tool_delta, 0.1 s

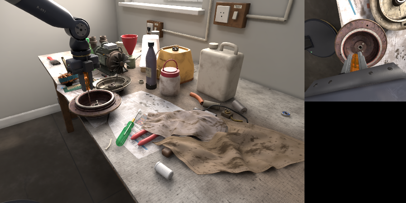R -261 337 714, 0 100 0, 69 0 73, 19. Base. Camera 461, 0 49 87, 100 0 0

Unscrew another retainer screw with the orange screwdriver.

R499500502499500440481 B500500500
